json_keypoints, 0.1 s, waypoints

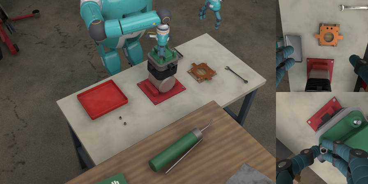R 491 -70 302, 0 0 -100, -79 61 0, 1, tips 0 -11 145, 12 8 147, -12 7 146. L 455 279 339, 0 -1 -100, 100 -1 0, 95, tips 0 56 145, 12 -56 147, -12 -56 147. Base. Camera 1422 -826 1374, -55 36 -75, 56 83 -1
{"right": {"points": [490.9, -70.2, 421.7, 499.0, -76.7, 301.6, 482.0, -63.7, 301.7], "thumb": [0.0, -11.1, 145.0], "index": [11.5, 8.1, 146.7], "middle": [-11.5, 6.8, 146.3]}, "left": {"points": [454.0, 279.4, 458.9, 512.1, 278.3, 339.2, 397.1, 279.0, 338.6], "thumb": [0.0, 56.3, 145.2], "index": [11.5, -55.8, 146.6], "middle": [-11.5, -55.7, 146.6]}, "base": [0.0, 0.0, 0.000]}

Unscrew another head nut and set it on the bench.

{"right": {"points": [491.6, -69.5, 424.0, 501.1, -71.2, 303.9, 481.3, -68.1, 304.0], "thumb": [0.0, -3.3, 141.6], "index": [11.5, -0.6, 143.2], "middle": [-11.5, 2.2, 144.1]}, "left": {"points": [454.0, 279.1, 458.9, 511.8, 277.5, 339.2, 397.3, 279.6, 338.7], "thumb": [0.0, 57.1, 145.4], "index": [11.5, -55.3, 146.3], "middle": [-11.5, -55.3, 146.3]}, "base": [-0.4, 0.1, 0.000]}
